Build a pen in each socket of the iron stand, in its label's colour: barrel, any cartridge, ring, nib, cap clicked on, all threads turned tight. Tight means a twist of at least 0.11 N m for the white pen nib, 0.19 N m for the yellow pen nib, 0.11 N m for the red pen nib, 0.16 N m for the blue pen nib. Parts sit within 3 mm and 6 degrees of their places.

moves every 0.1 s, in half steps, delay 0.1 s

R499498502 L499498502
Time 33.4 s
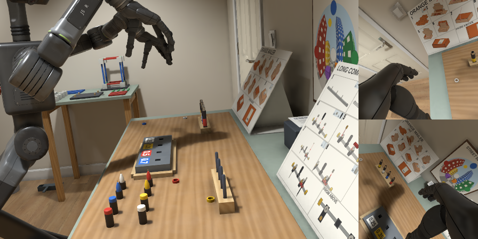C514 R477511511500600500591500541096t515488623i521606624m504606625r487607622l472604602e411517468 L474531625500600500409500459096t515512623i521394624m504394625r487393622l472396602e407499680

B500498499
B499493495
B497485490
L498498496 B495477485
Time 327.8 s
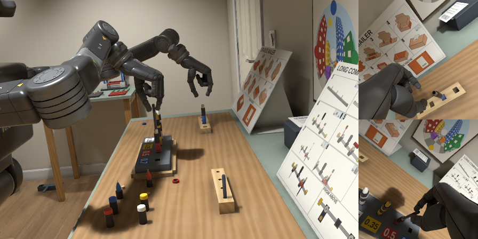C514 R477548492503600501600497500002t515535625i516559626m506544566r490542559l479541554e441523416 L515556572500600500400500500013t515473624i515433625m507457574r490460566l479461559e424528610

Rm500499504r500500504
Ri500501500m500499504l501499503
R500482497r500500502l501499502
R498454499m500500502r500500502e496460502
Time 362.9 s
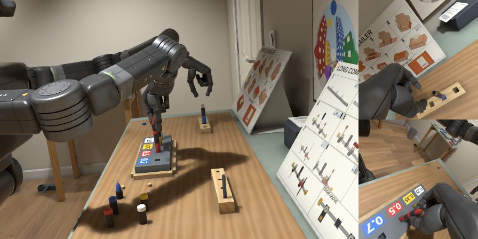C514 R477561492500600500462500593004t515532625i516558625m506544573r490540565l479539559e441530416 L515556572500600500400500500013t515473624i515433625m507457574r490460566l479461559e424528610

R497496495501604498500t502512497i502490497m500500497r500500497l501500497
R497496497501604498500t502512496i502489496m500500497r500500497l500500498
R497498500501600498500m500500497l500500498e478458467
R497498500501594498500t503512497m500500497r500500497l500500498
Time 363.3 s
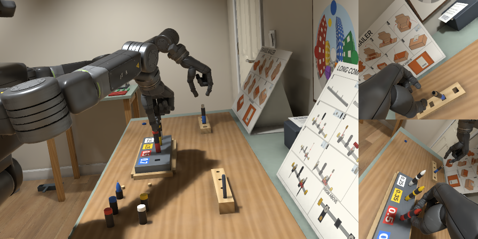C514 R477561492500600499531501595002t514533624i517558625m506544569r490540561l479540555e435526402 L515556572500600500400500500013t515473624i515433625m507457574r490460566l479461559e424528610

R497498500502594501500m500500497l500501498
R497498500502598501500e508474519
R497498500500606500500m500500497r500501498l500501498
R497498500500612500500
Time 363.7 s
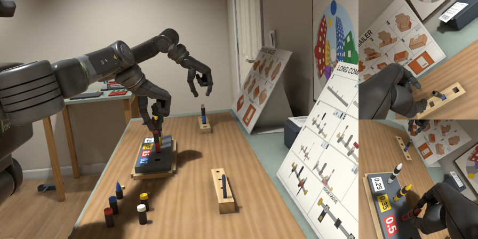C514 R477561492500600500584500554002t514533624i517558625m506544566r490540559l478541553e433518401 L515556572500600500400500500013t515473624i515433625m507457574r490460566l479461559e424528610

R499498502500614500500
R499498502498616499500t504512496m500501498r499501499l500501499e533470596
R498498499498616499500e529468605
R497498500499616502500e518446609
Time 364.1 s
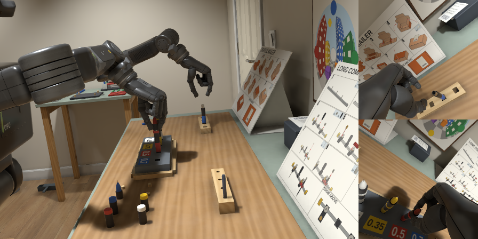C514 R477561492500600500598500478003t514533624i517558625m506544563r490541557l478542551e439513416 L515556572500600500400500500013t515473624i515433625m507457574r490460566l479461559e424528610

R497498500499616502500i501490497r500502499e500424618
R497498500499618502500e487420618
R496498499499610502500e485444606
R496496499499572502500
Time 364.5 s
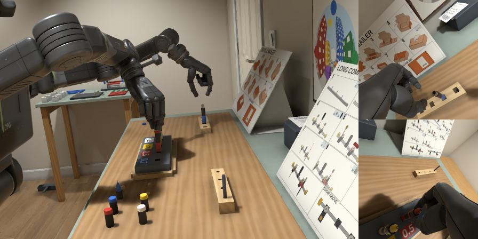C514 R477561492500600500552500414003t514534624i517558626m506545563r490543556l478542551e440499438 L515556572500600500400500500013t515473624i515433625m507457574r490460566l479461559e424528610

R498496499500530500500e496492530
hold
R497498497t505512497i501488496
hold
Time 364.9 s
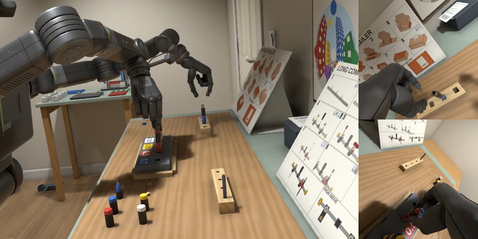C514 R477561492501600500531500405003t515534624i517558626m506545563r490543556l478542551e438496446 L515556572500600500400500500013t515473624i515433625m507457574r490460566l479461559e424528609

hold
R497498500502494501500t501506498i501494498
R498498499502482501500t498500500i501500500
R498498499500444500500t498499500i500501500
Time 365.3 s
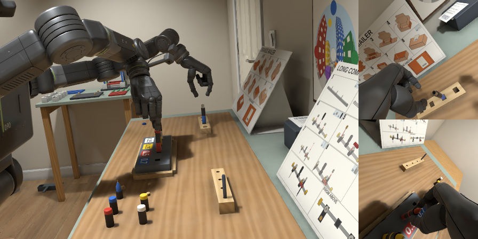C514 R477561492500600500534500406003t517534624i516559626m506545563r490543556l478542551e438496446 L515556572500600500400500500013t515473624i515433625m507457574r490460566l479461559e424528610

R497498497500406500500t499498500i500501500e489480434
R497498497500386500500t499498500i500501500
R497498497500382500500t500497500i500502500e482494401
R498498499500382500500t500496500i500505499m500499504r500499504l501498502
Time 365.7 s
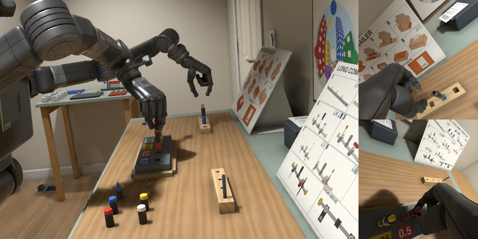C514 R477561492500600500584500446007t515531624i516562626m506545563r490543556l478542551e436493434 L515556572500600500400500500013t515473624i515433625m507457574r490460566l479461559e424528609

R498498499500380500500t500497500l500499503e478522390
R497498497502384501500m500499508r500498507l501498506
R497498497503386500500i499500500l500500504e474532408
R498498496503398500500m500501504r500501503l500500502
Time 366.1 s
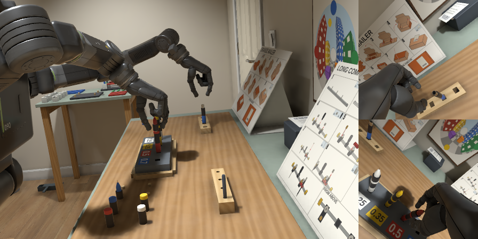C514 R477561492499600499597501525012t515528624i516567625m506543569r490541562l478540556e432496413 L515556572500600500400500500013t515473624i515433625m507457574r490460566l479461559e424528610

R500496497501408498500m500500502r500500502l500500502
R501498498500414500500m500500502r500500502
R501498498502416501500m500500502r500499502
R498498499502418501500m500500502l500500501e520590491
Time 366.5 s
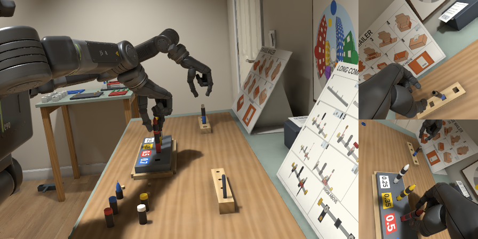C514 R477561492500600499561500579012t515528624i515566625m506543572r490541565l478540558e430504402 L515556572500600500400500500013t515473624i515433625m507457574r490460566l479461559e424528610

R498500499500414500500e529610508
R498502496500404500500e538614538
R498498499500392500500l501499501
R497500500500384500500
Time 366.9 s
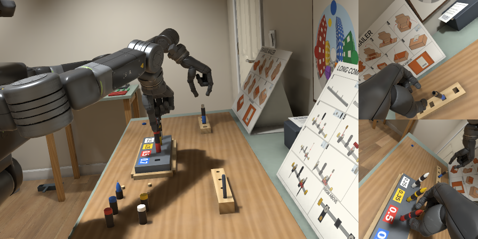C514 R477561492499600500503500600012t515528624i515566625m507543574r490540566l478540559e435524404 L515556572500600500400500500013t515473624i515433625m507457574r490460566l479461559e424528610

R497496500501390498500
R497498500501430498500
hold
R497496497498496499500
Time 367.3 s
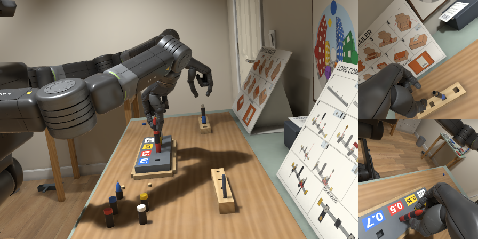C514 R477561492500600501445499584011t515528624i515566625m507543574r490540566l479539560e442530419 L515556572500600500400500500013t515473624i515433625m507457574r490460566l479461559e424528610

hold
Rt500501500
R498500499500504500500t500505500i501495500
R500498497500510500500
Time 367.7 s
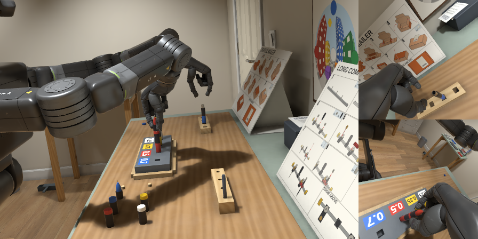C514 R477561492500600500445500583011t515528624i515565625m507543574r490540566l479539560e442529420 L515556572500600500400500500013t515473624i515433625m507457574r490460566l479461559e424528610

R498498496500514500500t499505500i500495500
R497498497501514498500t500505500i500495500
R497498497501514498500t500501500i500498500
R498498499500514500500t501504498i501495498l500500499
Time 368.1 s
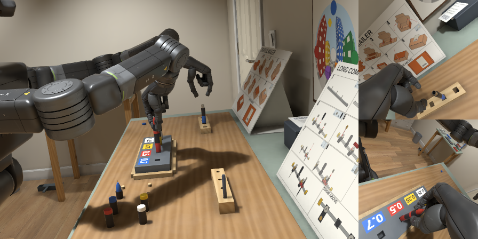C514 R477561492500600500452500588004t515533625i515561626m507543574r490540566l479539560e441530417 L515556572500600500400500500013t515473624i515433625m507457574r490460566l479461559e424528610

R498498499500540500500t501509497i501491497m500500497r500500497l500500498
R498500499498578499500t501512496i501489496l501500497
R498498496500602500500m500500497r500500497e465482423
R497496497501604498500t502512497i502490497m500500497r500500497l501501497
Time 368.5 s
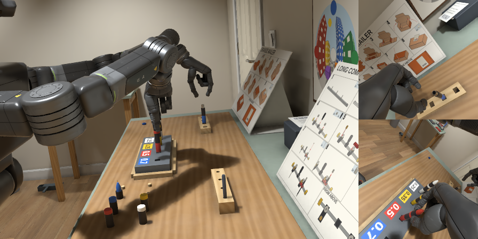C514 R477561492500600499488501599003t514533624i516559625m507543571r490540563l479539557e439530410 L515556572500600500400500500013t515473624i515433625m507457574r490460566l479461559e424528610

R497496497503602500500m500500497
R497498500502598501500m500500497r500500497l500500498
R497498500502596501500m500500497r500500497l500500498
R497498500500600500500
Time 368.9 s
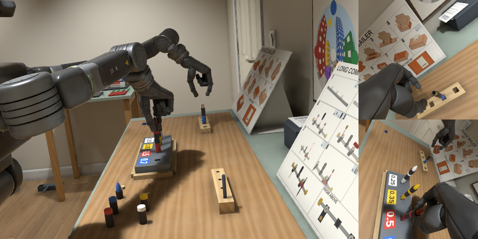C514 R477561492500600499555501583003t514534624i516559625m507544568r490540560l479540554e433523400 L515556572500600500400500500013t515473624i515433625m507457574r490460566l479461559e424528610

R497498500500604500500m500500497r500501497l500501498
R499498502500610500500
R500498500500614500500
R500498500500616500500t503511496m500501498r499501499l500501499
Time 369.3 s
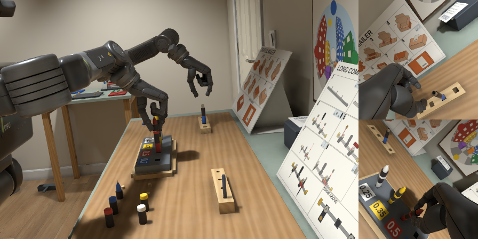C514 R477561492499600500597501525003t514534624i516559625m507544565r490541557l479540552e435516406 L515556572500600500400500500013t515473624i515433625m507457574r490460566l479461559e424528610

R498498499498618499500
R497498500497616500500e522458607
R496498499499616502500t504511497r500502499e504426613 Le501500498
R497498497499618502500e490412615
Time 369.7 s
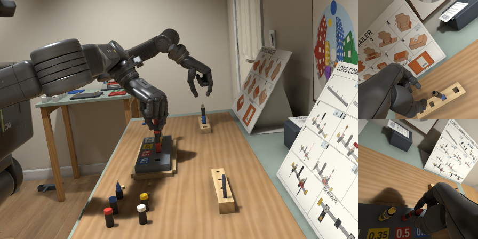C514 R477561492500600501585500447003t514534624i516559625m507545563r490542556l478541551e441511424 L515556572500600500400500500013t515473624i515433625m507457574r490460566l479461559e424528610

R497498497499616502500e484430616
R497496497499584502500e489464581
R498496499500540500500
hold
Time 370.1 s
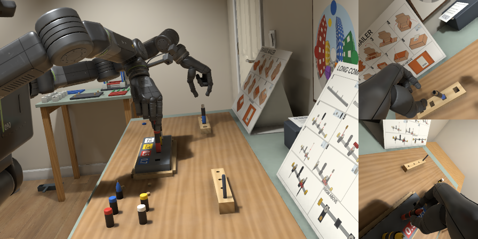C514 R477561492500600500533500406003t516534624i516559625m507545563r490543556l478541551e439497445 L515556572500600500400500500013t515473624i515433625m507457574r490460566l479461559e424528610

R497498497
hold
hold
hold
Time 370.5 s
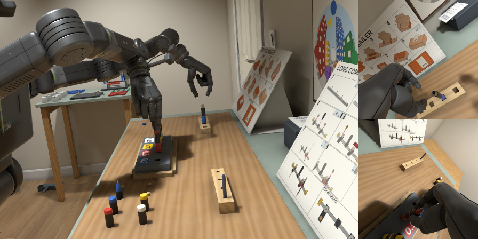C514 R477561492500600500532500405003t516534624i516559625m507545563r490543556l478541551e439497446 L515556572500600500400500500013t515473624i515433625m507457574r490460566l479461559e424528609

Rt501511497
R497498497500494500500t500505499i500495499
R497498497500482500500t501500500i500501500
R498498499500446500500t500499500
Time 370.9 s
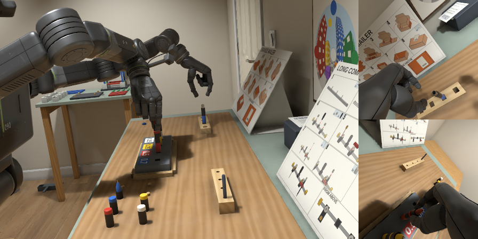C514 R477561492500600500535500406004t516533624i516560626m507545563r490543556l478541551e439497445 L515556572500600500400500500013t515473624i515433625m507457574r490460566l479461559e424528610

R498498499502408501500t500498500i500501500e489480434
R498498496502386501500t500498500i500502500
R498496496501382498500t500497500i500503500e482494401
R497498497501382498500t500497500i500504500m500500502r500499501l500499501
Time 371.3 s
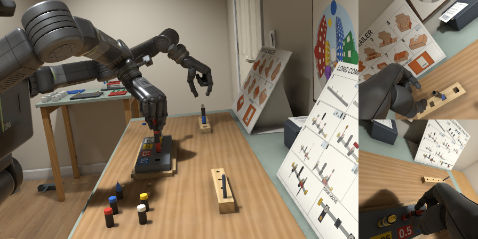C514 R477561492499600500584501446007t516531625i516562626m507545563r490543556l478541551e437494434 L515556572500600500400500500013t515473624i515433625m507457574r490460566l479461559e424528609

R497498497500382500500i499503500m500499505r500499502l500499504e477520394
R497498497500384500500t499499500m500500506r500498506l500499503
R498498499500388500500m500500503r500499504l501499506e475530413
R500498497503396500500m500500502r500497504l501499504
